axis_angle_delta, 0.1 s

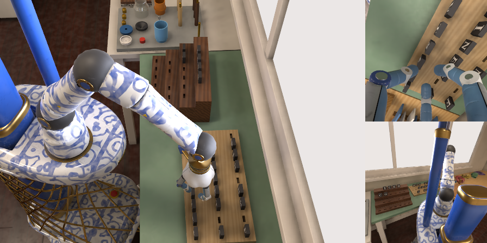R 514 -21 129, -2 0 -100, 93 37 -1, 31, tips 0 -23 147, 20 12 147, -20 12 147. Base. Camera 638 -535 1218, -19 55 -81, 94 33 1

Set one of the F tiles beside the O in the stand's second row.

position: 2.1 -5.3 -0.9; rotation: -0.26 -0.95 0.20 0.5; gripper: 3.1; thumb: 0.0 -0.1 0.0; index: 0.0 0.0 -0.1; middle: 0.0 0.0 0.0
base: 0.0 0.0 0.0
